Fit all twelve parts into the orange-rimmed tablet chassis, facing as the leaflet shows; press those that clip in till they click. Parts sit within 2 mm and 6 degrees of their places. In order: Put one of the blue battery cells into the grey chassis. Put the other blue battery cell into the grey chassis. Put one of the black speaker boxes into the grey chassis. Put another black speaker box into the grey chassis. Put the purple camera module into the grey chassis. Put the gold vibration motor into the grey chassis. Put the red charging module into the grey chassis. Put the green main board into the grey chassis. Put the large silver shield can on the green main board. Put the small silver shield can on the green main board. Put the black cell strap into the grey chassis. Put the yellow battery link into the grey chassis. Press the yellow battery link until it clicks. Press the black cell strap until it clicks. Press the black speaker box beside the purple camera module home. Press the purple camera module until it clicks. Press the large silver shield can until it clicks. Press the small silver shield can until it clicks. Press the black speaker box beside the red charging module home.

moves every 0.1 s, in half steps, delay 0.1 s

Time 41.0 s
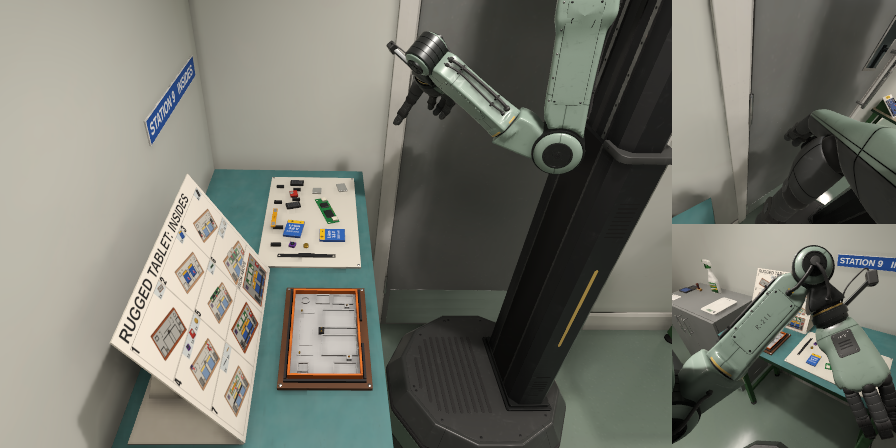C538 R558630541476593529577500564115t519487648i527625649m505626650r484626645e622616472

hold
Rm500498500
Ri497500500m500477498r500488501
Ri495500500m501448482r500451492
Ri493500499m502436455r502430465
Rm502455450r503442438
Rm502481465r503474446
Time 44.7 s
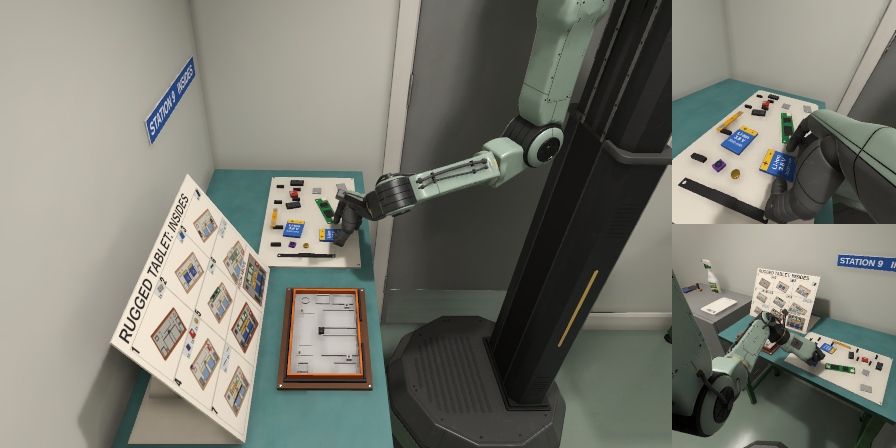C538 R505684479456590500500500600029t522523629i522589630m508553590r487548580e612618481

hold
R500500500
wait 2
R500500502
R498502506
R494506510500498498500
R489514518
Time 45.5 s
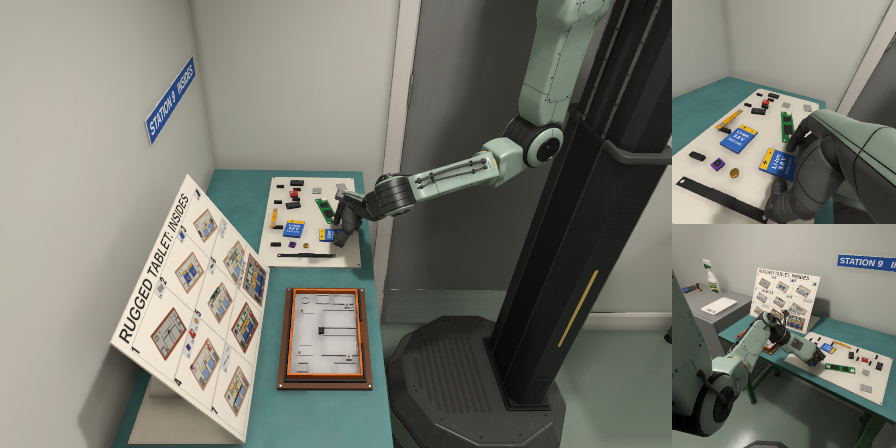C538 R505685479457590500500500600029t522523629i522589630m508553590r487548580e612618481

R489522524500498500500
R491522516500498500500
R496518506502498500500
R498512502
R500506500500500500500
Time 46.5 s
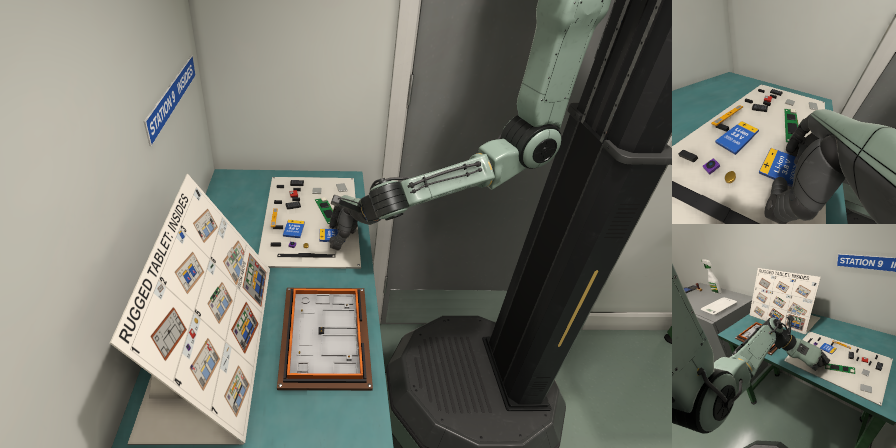C538 R503691483457590499498500600028t522524629i522588630m508553590r487548580e610618480

Rt500505500i500495500
Rt500499500i500499500
Rt501504499i501496498m500500498r500500498
Rt501508498i501492497m500499496r500500496
Rt501511497i502490496
Rm500500496r500500496
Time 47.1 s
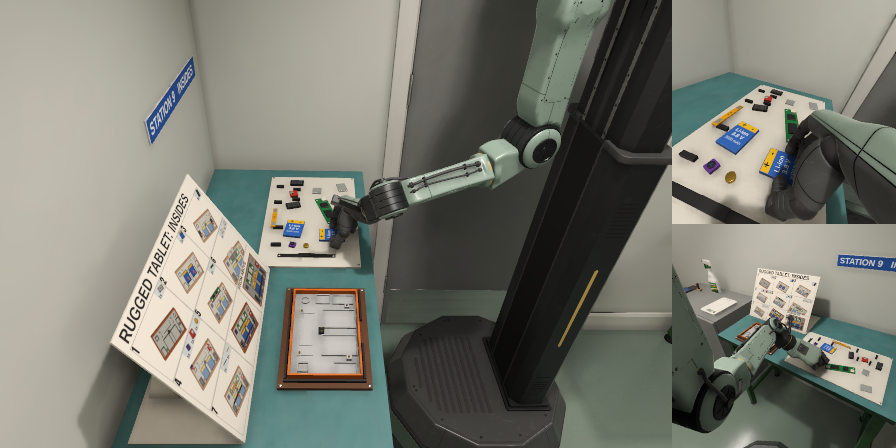C538 R503691483457590499498500600023t522526629i522585630m508552587r487548577e610618480

Rt501511496i502489496m500500496r500500497
Rt500510497i501490497m500500496r500500497
Rt500506498i501493498m500500496r500501497
Rt499505498i500494498m500500496r500501497
Rt500505498m500500496r500501497
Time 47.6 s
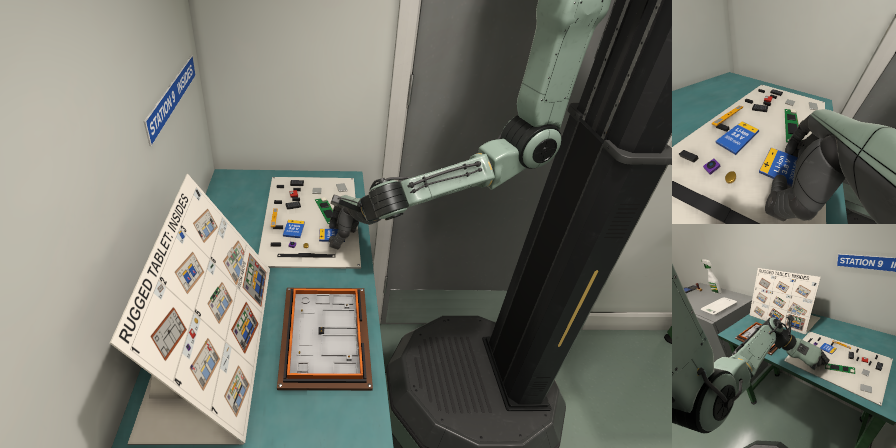C538 R503691483457590499498500600023t523526629i523585631m508552581r487549572e610618480

Rm500500497r500501497
Rm500501497
R500496500
R500486498m500502499r500502499
R500470492
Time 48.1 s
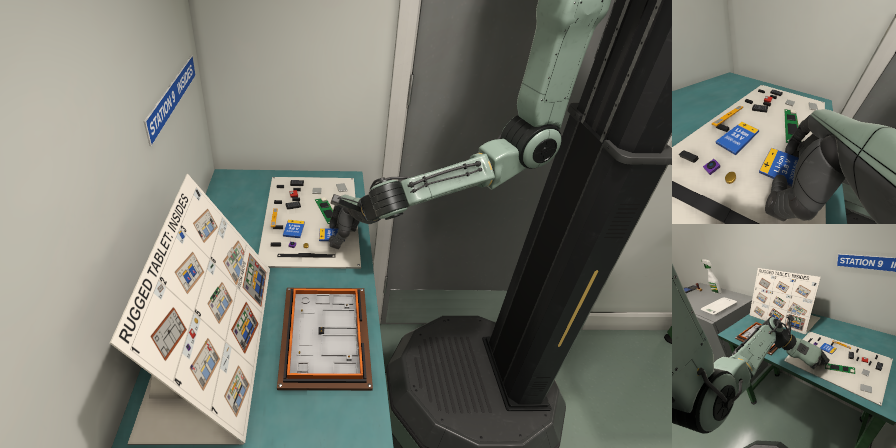C538 R503690483458591499498500600024t523526629i522585631m508553576r487550568e610618480

R501458482
R501458454i501494498
R504464428t499507498i501493498
R505474414502500500500t500508497i502492497
R505484408t500509497i502491497
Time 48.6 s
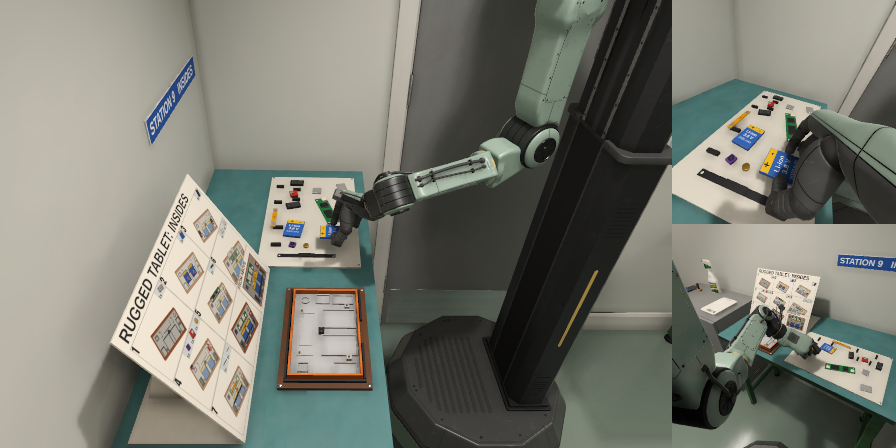C538 R504680471457590500498499600024t522526629i522585631m508554576r487552568e609618480

R505492406t500510497i501489497
R505496406t500511497i501488496
R505498406500498498500
R505500404t501511496
R505502404
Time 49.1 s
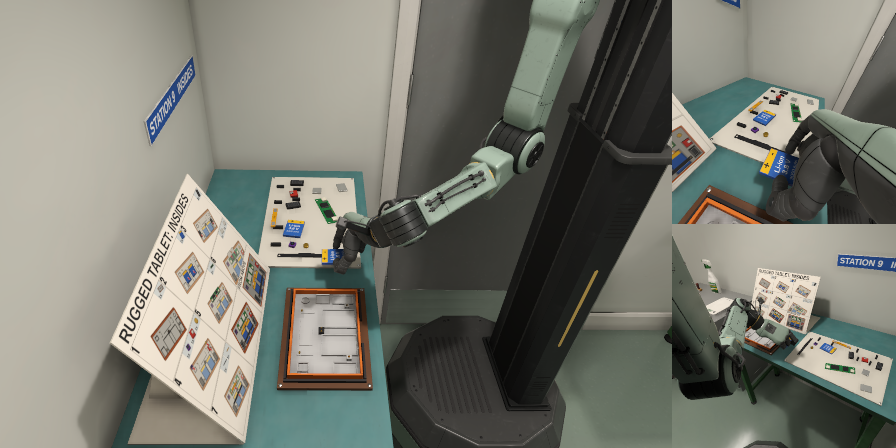C538 R505678446457590501498498600024t522526629i522585631m508554576r487552568e599617472

R505504404
R505508406500500500500
R505512410
R505518422500498498500
R504522440
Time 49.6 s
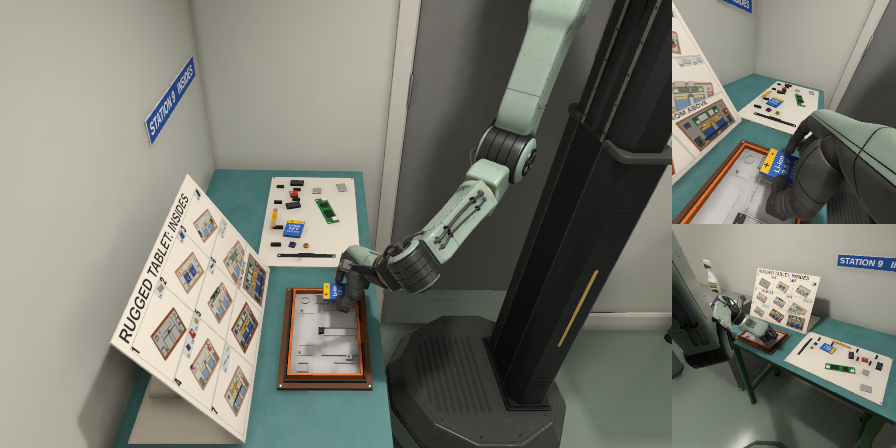C538 R507680420457590502498497600024t522526629i522585631m508554576r487552568e589614456

R501524464
R501522484
R500516496
R500510500t500509497i502490496
Rt500506498i501493498m500500499r500500499
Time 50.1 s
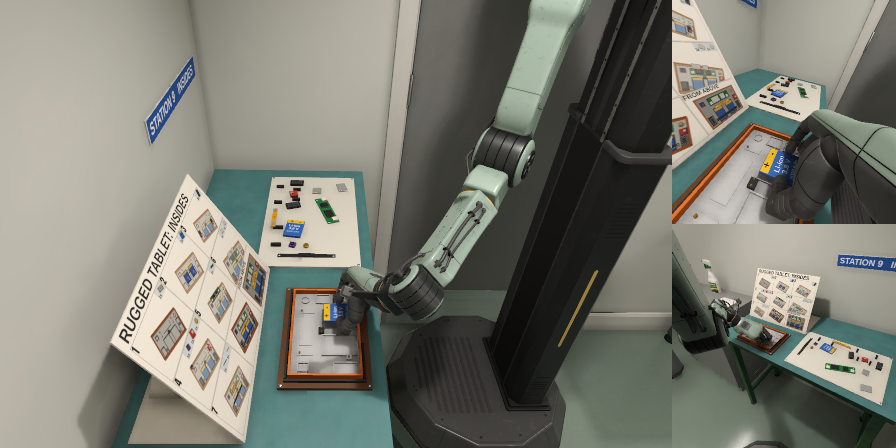C538 R507686413457590502497497600024t522526629i522585631m508554576r487552568e584610448

R500502500t500505498i501494498
hold
hold
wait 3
R500504500500502500500
R500508500
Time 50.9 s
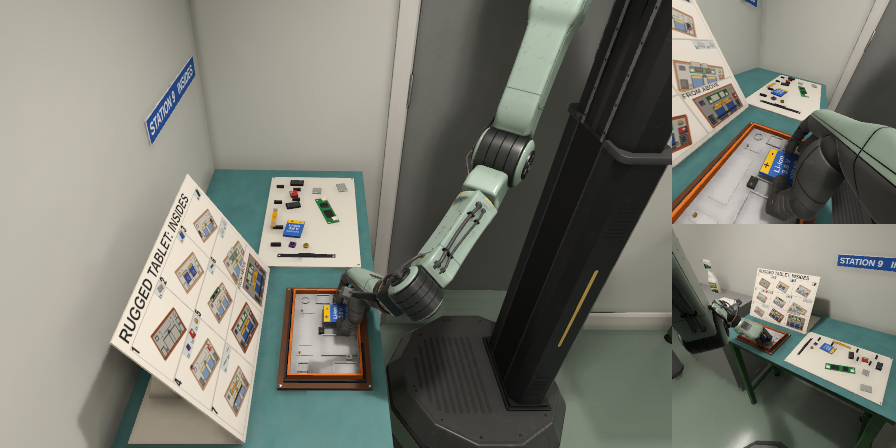C538 R507686413457590501497497600024t522526629i522585631m508554575r487552567e584610448

R498508498500502500500
R500508498
R500506500
R500506502t500504499i501496499
Rt500501500i500498500
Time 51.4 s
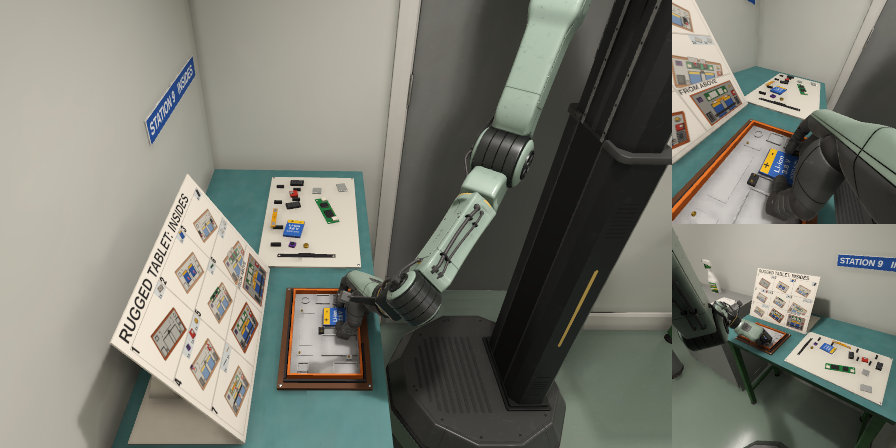C538 R507689413457590502499497600024t522526629i522585631m508554575r487552567e583610446

R500500500t500499500i500501500
hold
Rt500498500i500502500
hold
Rt500496500i500503500
Rt499496501i499503500
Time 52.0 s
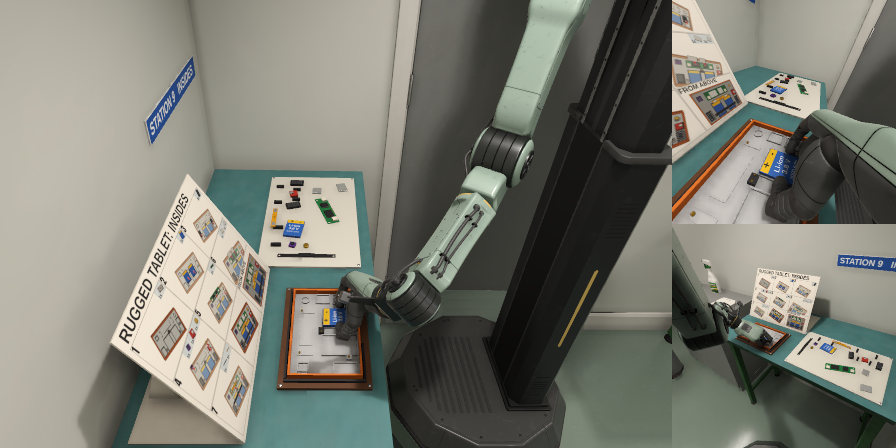C538 R507689413457590502499497600027t522525629i523587631m508554575r487552567e583610446

hold
Rt500500499m500499506r500498505
Ri500501499m500497509r500498506
Rt500502499m500499510r500499508
Rt500501500i500500499m500500507r500499507
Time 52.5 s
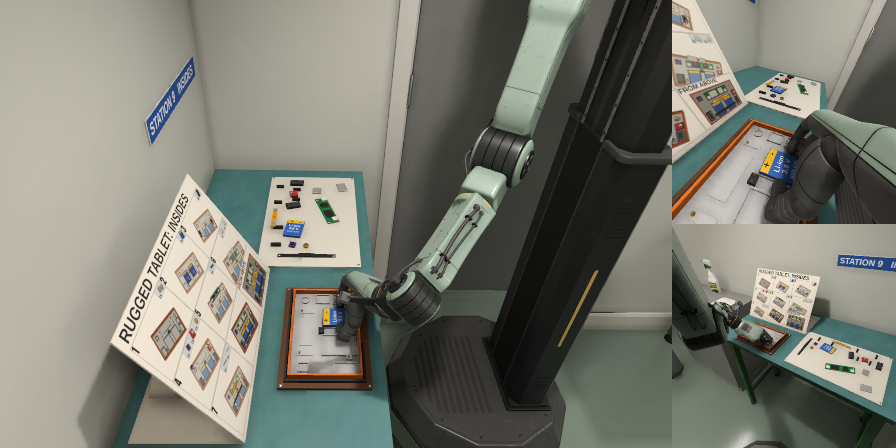C538 R507689413457590502499497600031t522521629i522590631m508553581r487550571e583610446

Rm500501505r500499506
Rm500500503r500499504
R500498500t500501500i500498500m500500502
R500492500t501505500i501495500
R500486500t501508500i501492500
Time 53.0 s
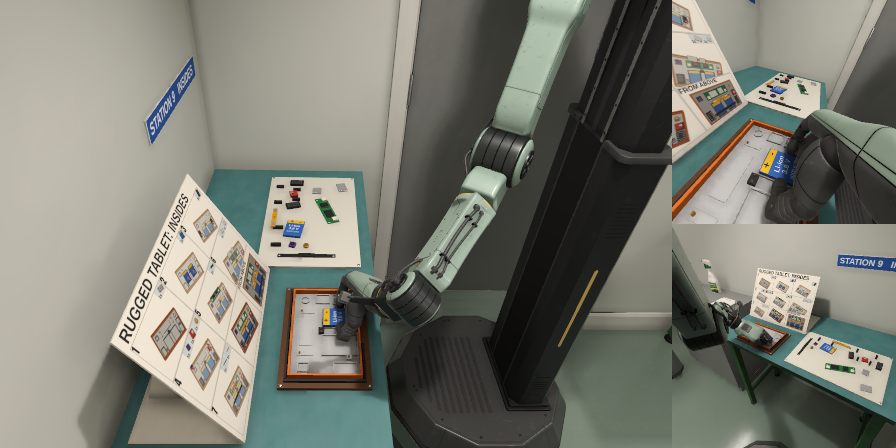C538 R507689413457590502499497600029t522523629i522589630m508553589r487549579e583610446

R500488500496500502500t500510500i501490501
R500494500494500502500t500508500i500495500
Rt500501500i501496500
Ri500498500
R500502500t500500499
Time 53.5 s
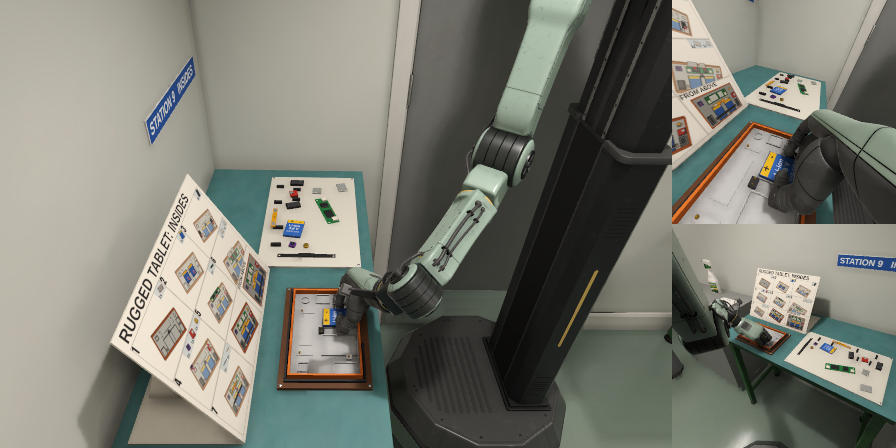C538 R507687413457590500499500600013t522534629i523579631m508553589r487549580e584611448

R500504500t500503500
Rt500502499i500497499
R500502500t500501500i500500499
R500508500t500501500
R500516500i500501500
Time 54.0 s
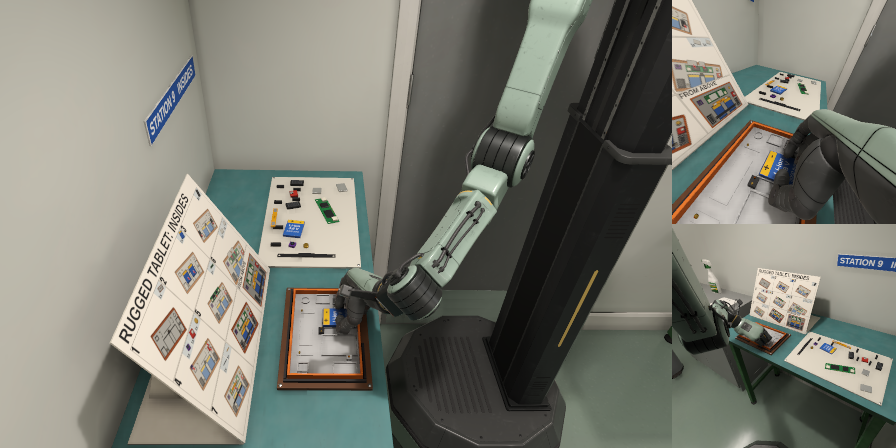C538 R507687413457590500499500600011t522534628i523577630m508553589r487549580e584611448

R500518500
R500520500
R500520502
hold
Rt499503500i500497500m500500498r500500498
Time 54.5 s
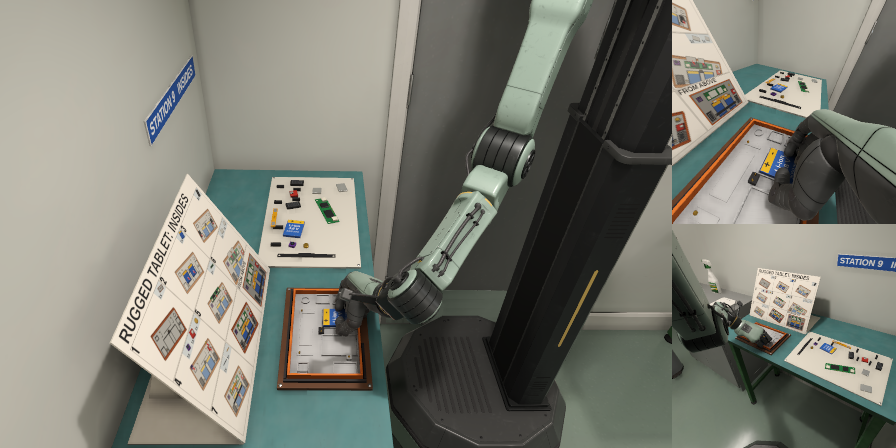C538 R507689413456590499499500600010t523536627i524578629m508553589r487549580e583610447

Rt500507499i501493499m500500496r500500496
R500516502t500509498i501492498
R500506504m500500496r500500496
R500496502t499501501i500499501m500500496r500500497
R500488502t498496502i499503502m500500496r500500497
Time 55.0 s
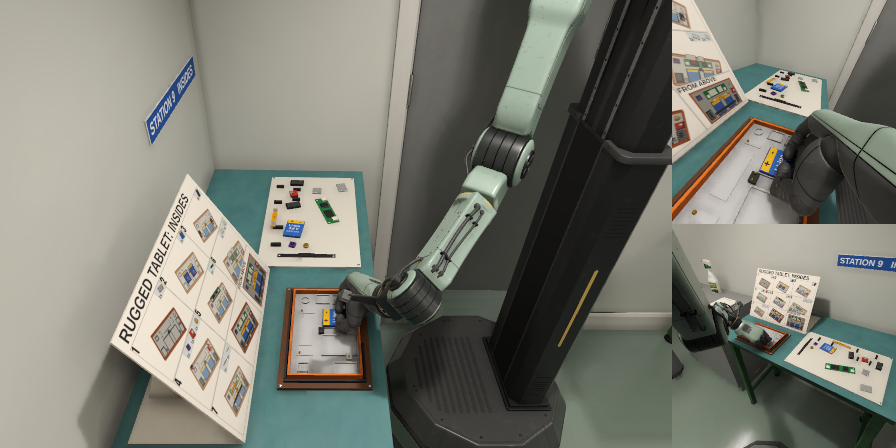C538 R507690413457590500499500600000t524544625i525570627m508553585r487549575e584610447

R500482502500498500500t498492504i498506504m500501504r500500506
R498472508500494500500t499492503i499507503m500500507
R496470512500492500500m500500503
R498482508i500502500m500500502
R500496502m500500502
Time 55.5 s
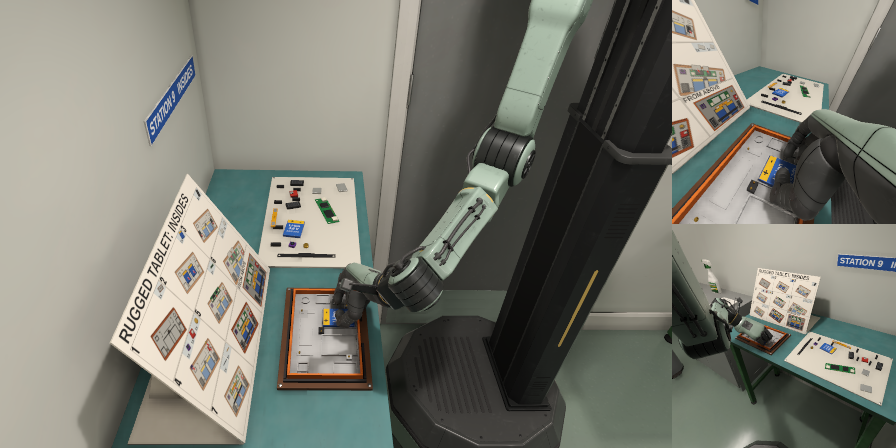C538 R507684414457590498495500600010t522536629i524577631m508553588r487549580e586612451

R500500498500500502500
hold
R500500500
R500498502
R500494502
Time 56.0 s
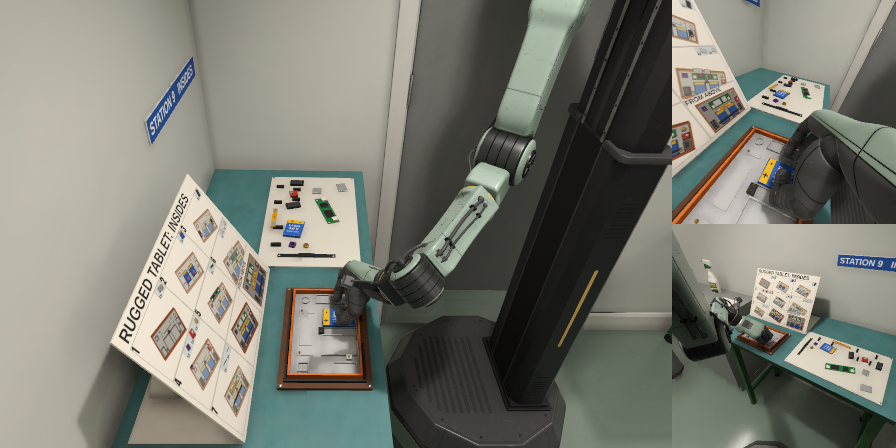C538 R507683414457590498494500600011t522535629i524578631m508553589r487549580e587612452

R498488512500494500500t500503500i500497500
R489480538500482500500t500505500i500495500
R484476562500470500500i500495500
R482480573498466502500i501495500
R480486575498466502500i501495500
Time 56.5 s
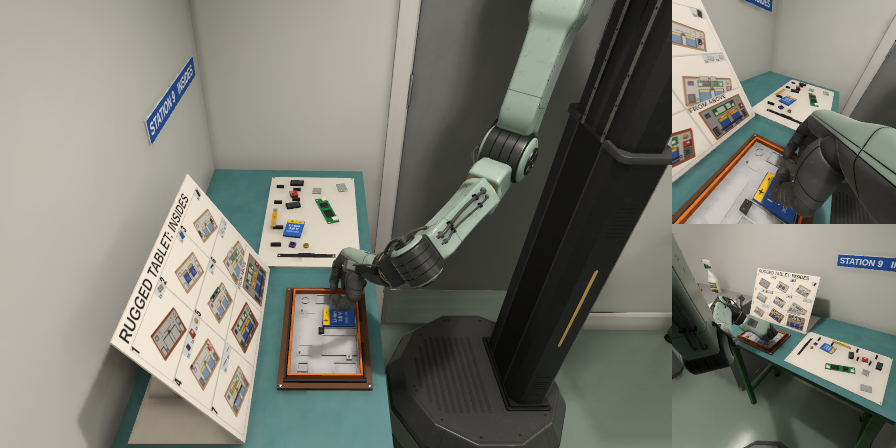C538 R504679421458590492482500598004t522539629i524573631m508553589r487549580e592615462

R480490571500464502500t500501500
R480494567500464502500t500503500
R482496567500466504500t500504500
R482496567500466504500t500501499i500497499r500500499
R482498565500466502500i500499500r500499500
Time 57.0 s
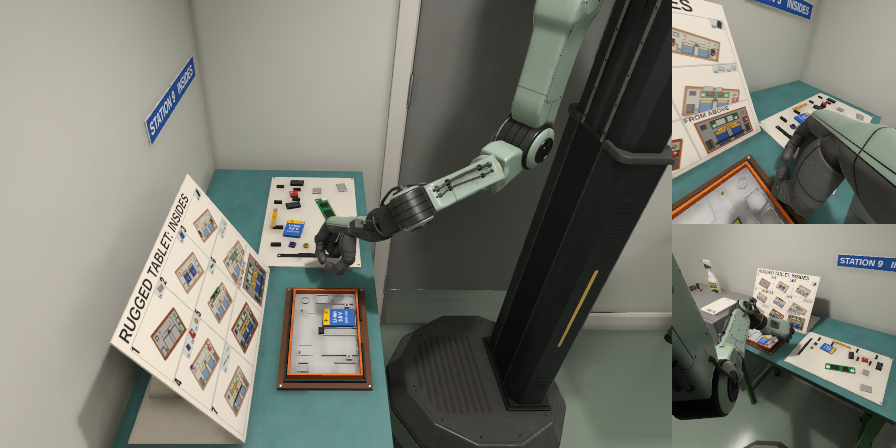C538 R499677441463590477450501587000t522543629i525569631m508553589r487549580e608618480

R482500563500468502500t500501500i500499500
R482500557500470502500i500501500
R484500554500472502500
R484500552500474502500r500501500
R486502550500476502500
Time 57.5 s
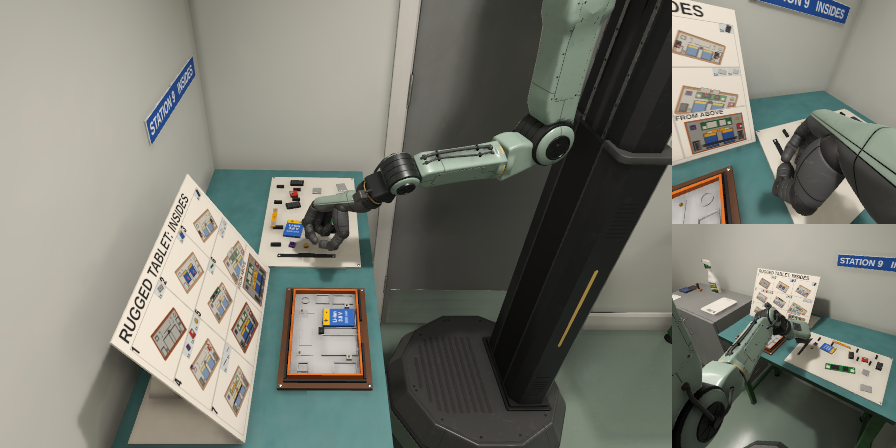C538 R495676457471590467426501567000t523544629i525568630m508553589r487548580e619617482

R486502548500478502500
R486502548500478502500
R485502546500478502500
R487502546500476500500
R484502548500476500500
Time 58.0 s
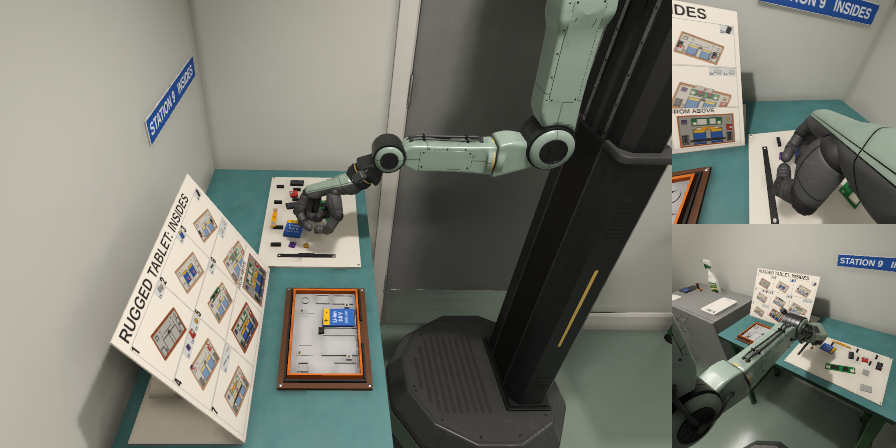C538 R491677470478589460413501549000t523544629i525568630m508553589r487549580e617617478

R484504552500474500500
R482504557500472500500
R480508565500470500500
R480512569500470500500
R482516563502476502500
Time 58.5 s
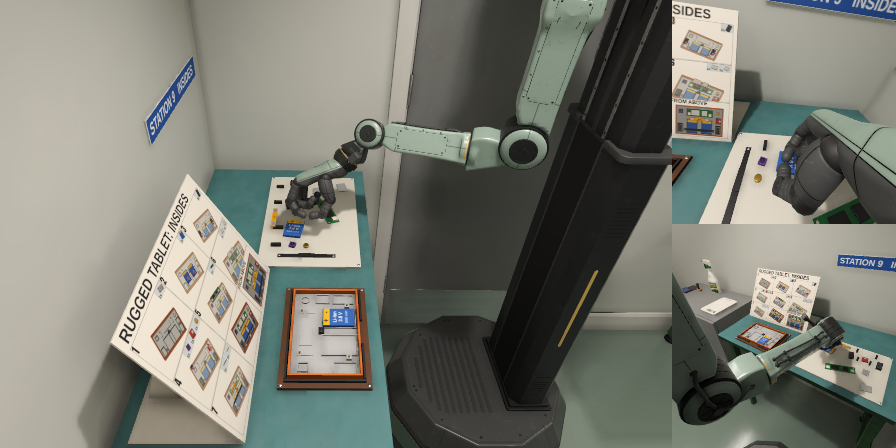C538 R487678485489589455403501525000t523544629i525568630m508553589r487549580e604618479

R484518552502484500500
R491522534500492500500
R495520518
R500516506502500500500
R500510502
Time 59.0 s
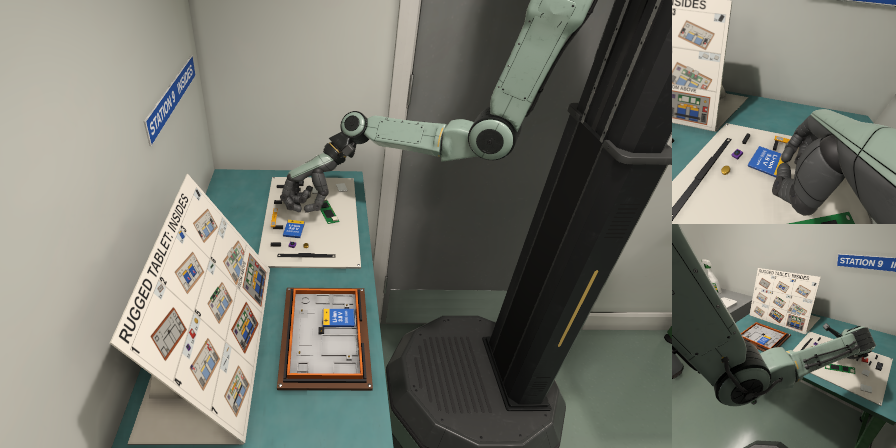C538 R483683497495588453401500512000t523544629i525568630m508553589r487549580e592616486

hold
hold
hold
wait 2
R496502492
R489504482
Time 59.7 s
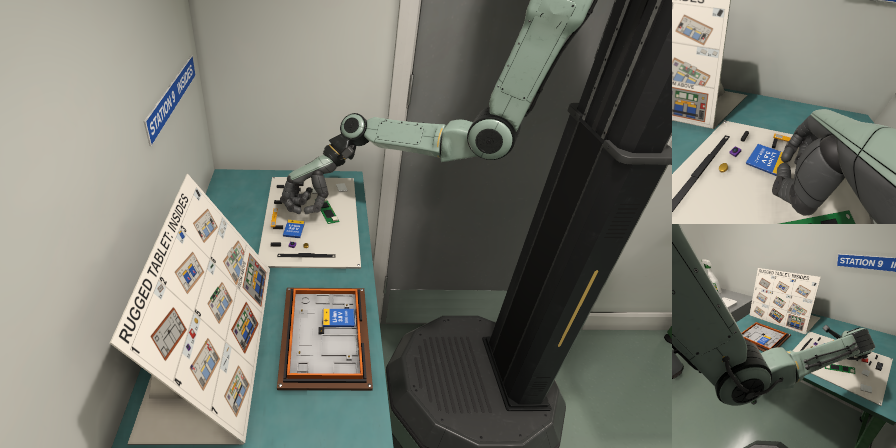C538 R483684497495589454401500512000t523544629i525568630m508553589r487549580e592616486

R479510469
R473516459
R481522467
R491524484500502500500
R496518494
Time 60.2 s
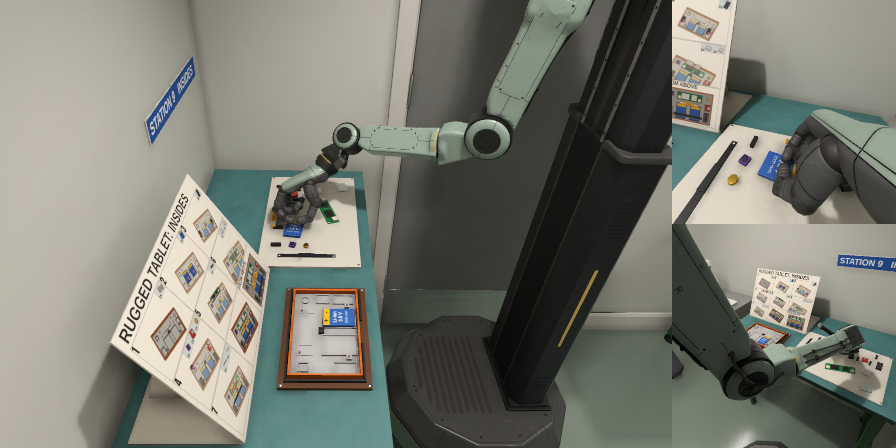C538 R479688489495589454401500511000t523544629i525568630m508553589r487549580e589616486

R500508500
R504506502
R506506506
R512506510t498499501
R516504515
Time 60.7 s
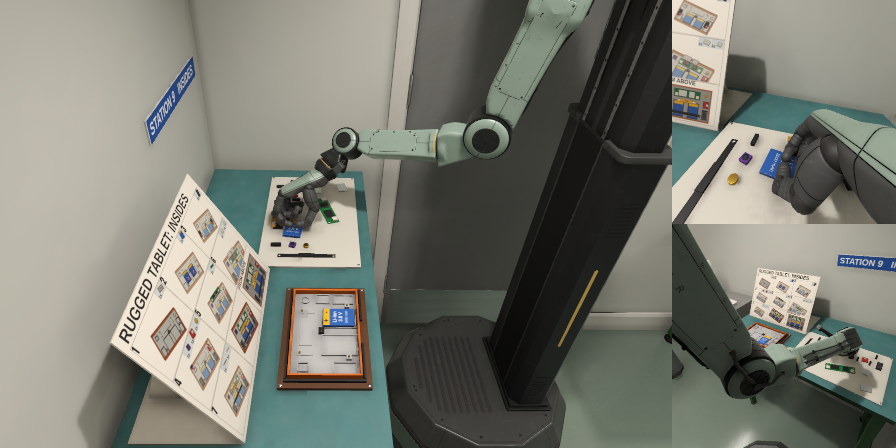C538 R478690489495589454401500512000t524545628i525568630m508553589r487549580e588616486

R514504510i499501501
R510504506t497498502
R506500504
R504496502t498496502i499503501
R502492502t498491501i499506500
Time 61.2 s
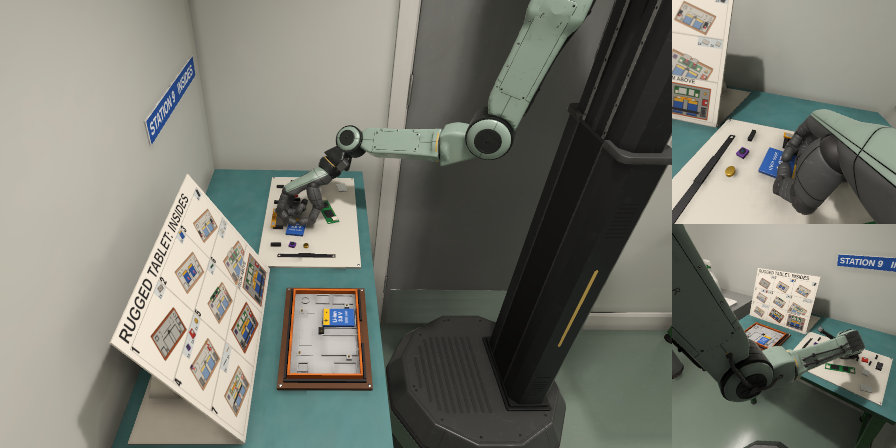C538 R481690492494589454401500512000t522545629i524568631m508553589r487549580e590616486

R504486502t499487501i499508499
R512478506506500500500t501489500i499509499
R520476511512500498500t502491500i499510500
R522482509512500498500t502492499i499511500
R518492509510500498500t500492500i499509500
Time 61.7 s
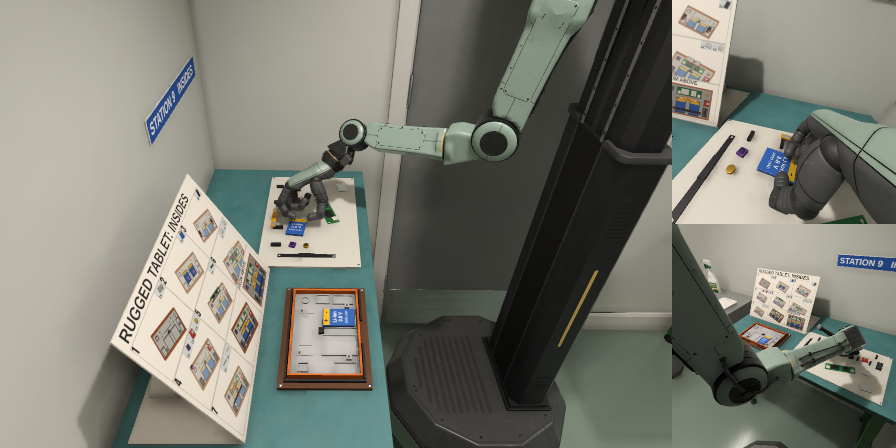C538 R483686493495591459401500513016t522531630i523580630m508553589r487549580e594617484

R512500506508500498500t500495500
R506500504t500497500
hold
hold
hold
